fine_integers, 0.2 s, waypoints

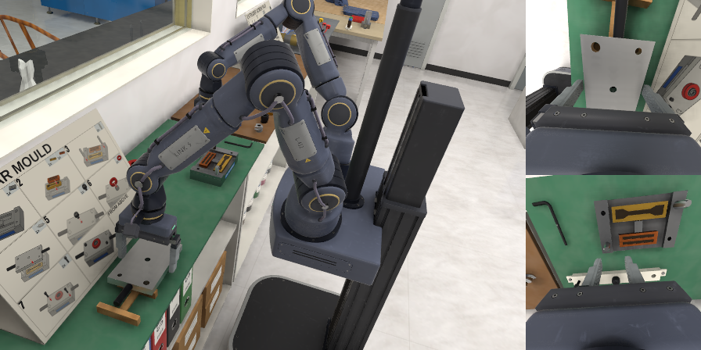R 445 -79 88, 0 0 -100, 0 100 0, 42. L 382 417 31, 0 9 -100, 100 5 1, 110. Base. Camera 45 984 724, 16 -81 -56, -95 -27 13
44479,-7936,8750,26,31377,55,4171,38178,41707,3148,-21287,-22294,-977,10990,0,0,0

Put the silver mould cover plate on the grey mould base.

44499,-7762,8790,-111,31387,47,3571,38055,41705,3165,-21277,-22268,-927,11000,6,5,-1
